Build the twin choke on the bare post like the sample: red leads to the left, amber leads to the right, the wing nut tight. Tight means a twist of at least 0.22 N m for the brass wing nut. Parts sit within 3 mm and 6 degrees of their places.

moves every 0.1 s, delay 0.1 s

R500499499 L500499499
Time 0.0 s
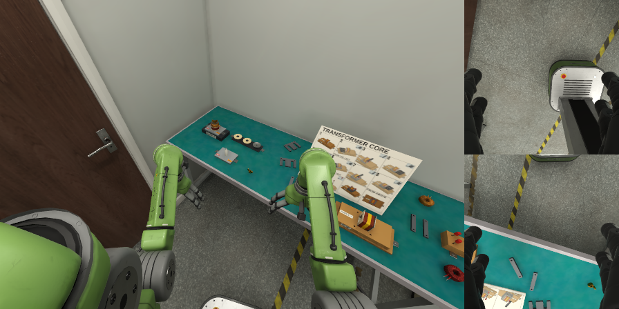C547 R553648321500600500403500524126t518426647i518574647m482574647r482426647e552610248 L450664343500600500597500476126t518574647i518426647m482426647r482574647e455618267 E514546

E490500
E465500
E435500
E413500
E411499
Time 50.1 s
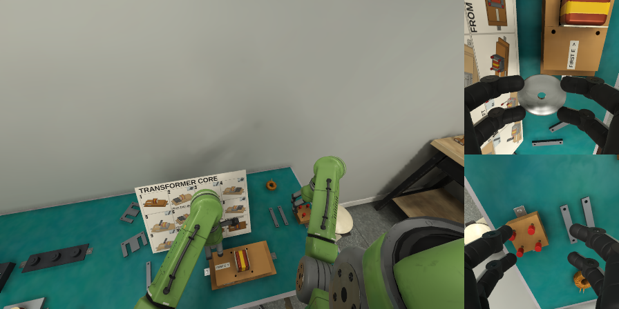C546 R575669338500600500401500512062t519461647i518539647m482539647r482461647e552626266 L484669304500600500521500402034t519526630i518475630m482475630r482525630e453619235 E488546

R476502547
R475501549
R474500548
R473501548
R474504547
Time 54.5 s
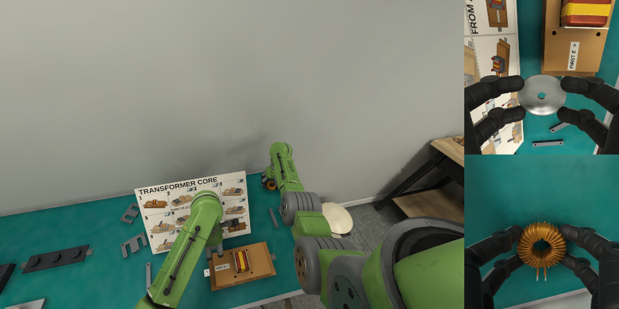C546 R553697384500600500401500512038t519473646i518527646m482528646r482472646e549619308 L484670303500600500521500402034t519526630i518475630m482475630r482525630e452620233 E488546

R501450491500506500500
R502450482500512500500e500497483
R504455472499519500500
R507468461499526500500
R509482452499532500500
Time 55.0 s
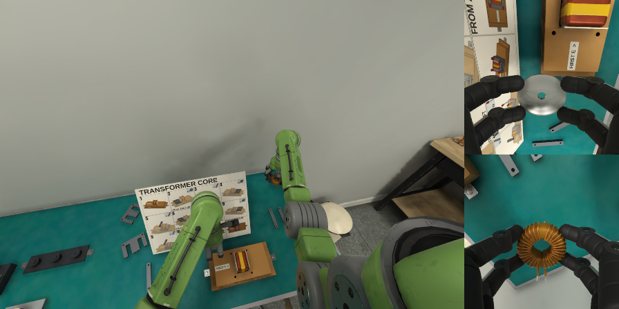C546 R554674375500600501406500533038t519473646i518527646m482528646r482472646e549618300 L484671303500600500521500402034t519526630i518475630m482475630r482525630e452620233 E488546

R509492448499536500500
R509497447499537500500
R509499446499537501500
R508500447499537501500
R507500455499532500500
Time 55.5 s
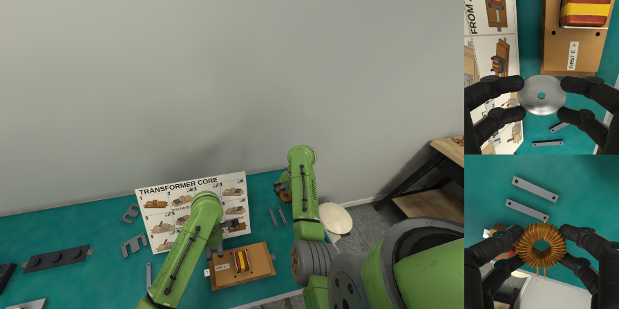C546 R559671348500600501446499584038t519473646i518527646m482528646r482472646e549620274 L484671303500600500521500402034t519526630i518475630m482475630r482525630e452620234 E488546

R506500465499525500500
R504500480499514500500
R501500493499505500500
hold
R499499499499500500500
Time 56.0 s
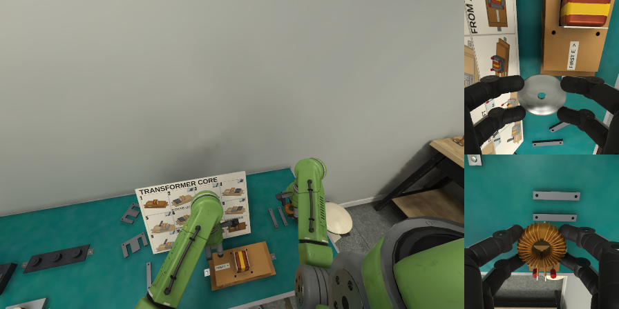C546 R561671336500600501474499597038t519473646i518527646m482528646r482472646e548620261 L484671303500600500521500402034t519526630i518475630m482475630r482525630e452620234 E488546

hold
hold
hold
hold
R500499499
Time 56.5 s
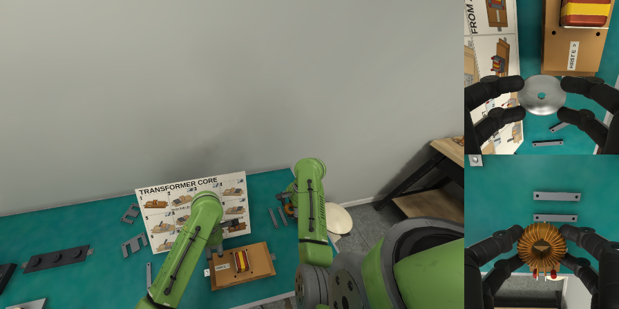C546 R561671336500600500474500597038t519473646i518527646m482528646r482472646e548619261 L484671303500600500521500402034t519526630i518475630m482475630r482525630e452620234 E488546

R500500499
hold
hold
hold
B500501500
B498505500
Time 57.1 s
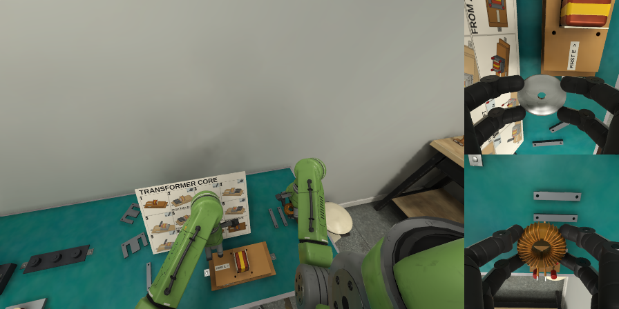C546 R561671336500600500474500597038t519473646i518527646m482528646r482472646e548620261 L484671303500600500521500402034t519526630i518475630m482475630r482525630e452620234 E488546

B496512500
B494520500
B492527500
B491533500
B489539499
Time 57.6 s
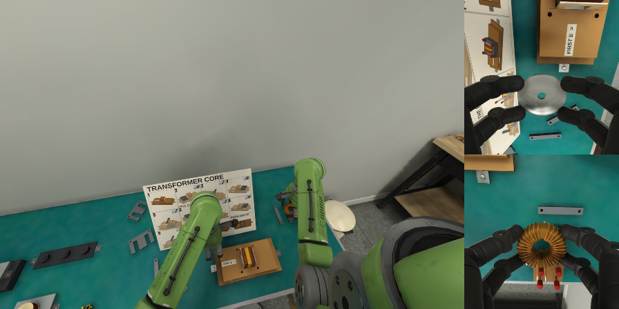C546 R560671336500600500474500597038t519473646i518527646m482528646r482472646e549619261 L483671303500600500521500402034t519526630i518475630m482475630r482525630e452620234 E488546

B487544499
B485549500
B485553500
B484557499
B482560499
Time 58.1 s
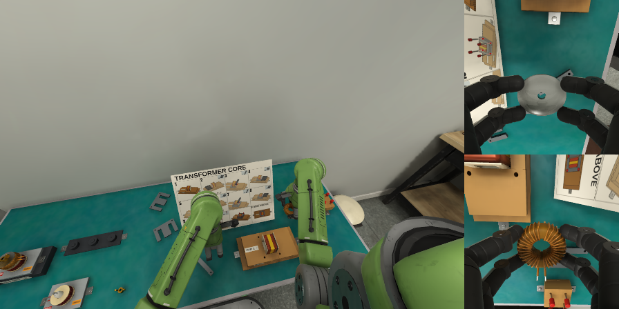C546 R561671336500600500474500597038t519473646i518527646m482528646r482472646e550620262 L483671303500600500521500402034t519526630i518475630m482475630r482525630e454620235 E488546

B481563500
R499498498 B481566500
B480568500
B480568499
B480568499
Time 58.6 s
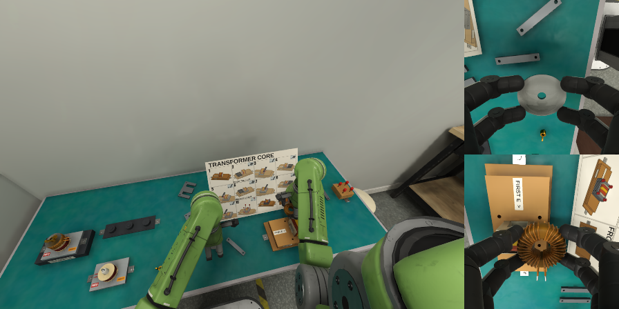C546 R561671336500600500474500597038t519473646i518527646m482528646r482472646e552620262 L484671303500600500521500402034t519526630i518475630m482475630r482525630e455620236 E488546

B480568499
B480567500
B481565500
Rt499510497i501486496m501484496r501515496 B482562500
Ri501486496m501484496r501515496 B483559499
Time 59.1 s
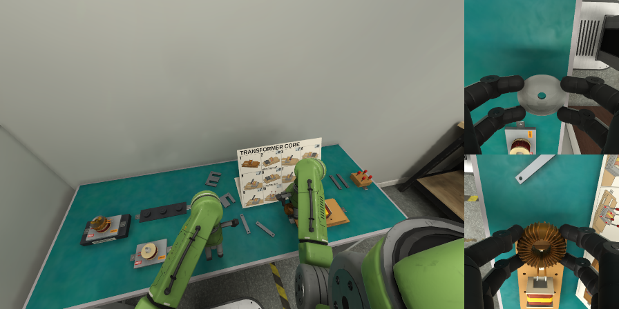C546 R562671336500600500474500597038t519473646i518527646m482528646r482472646e552620263 L484671303500600500521500402034t519526630i518475630m482475630r482525630e456620236 E488546

Ri501486496m501484496r501515496 B484555499
Ri501486496m501484496r501515496 B485551499
Ri501486496m501484496r501515496 B487546500
Ri501486496m501484496r501515496 B488541500
Ri501486496m501484496r501515496 B490535500
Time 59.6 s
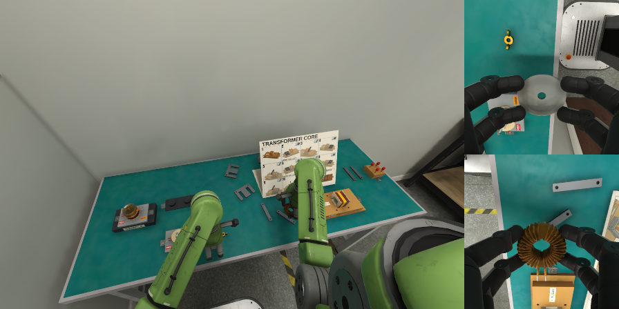C546 R562671336500600500474500597038t519473646i518527646m482528646r482472646e551620262 L484671304500600500521500402034t519526630i518475630m482475630r482525630e455620236 E488546

Ri501486496m501484496r501515496 B491529500
Ri501486496m501484496r501515496 B493523500
Ri501486496m501484496r501515496 B495516500
Ri501486496m501484496r501515496 B498509500
Ri501486496m501484496r501515496
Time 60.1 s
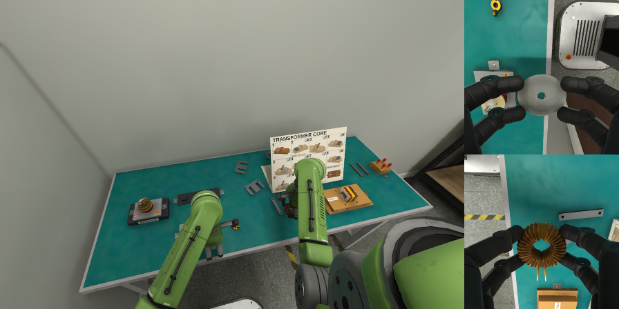C546 R562671336501600500474500597038t519473646i518527646m482528646r482472646e550620262 L484671304500600500521500402034t519526630i518475630m482475630r482525630e454620235 E488546

Ri501486496m501484496r501515496
Ri501486496m501484496r501515496
Ri501486496m501484496r501515496
Ri501486496m501484496r501515496
Ri501486496m501484496r501515496
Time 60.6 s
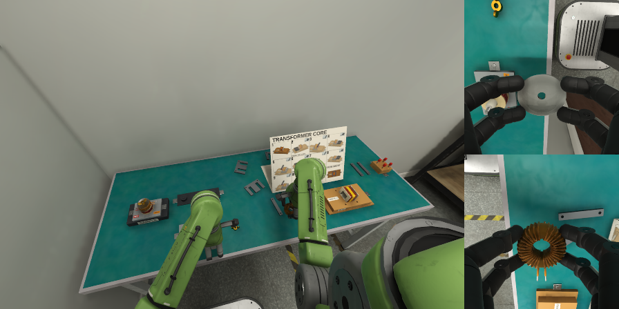C546 R561671336500600500474500597038t519473646i518527646m482528646r482472646e548620260 L483671303500600500521500402034t519526630i518475630m482475630r482525630e452620234 E488546

Ri501486496m501484496r501515496
Ri501486496m501484496r501515496
Ri501486496m501484496r501515496
Ri501486496m501484496r501515496
Ri501486496m501484496r501515496
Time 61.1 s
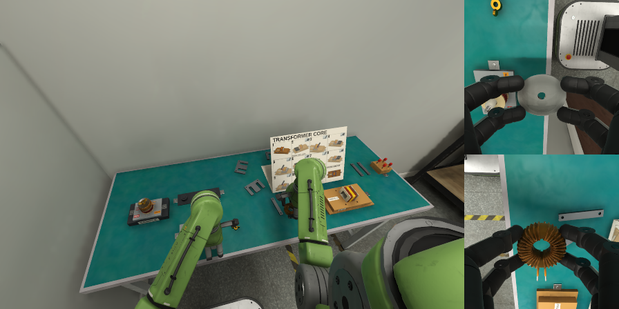C546 R561671336500600500474500597038t519473646i518527646m482528646r482472646e548620261 L484671303500600500521500402034t519526630i518475630m482475630r482525630e452620234 E488546

Ri501486496m501484496r501515496e500499500 Le500505501
Ri501486496m501484496r501515496
Ri501486496m501484496r501515496
Ri501486496m502484496r501515496
Ri502486496m502484496r501515496
R495499498i502486496m502484496r502515496 L494500500
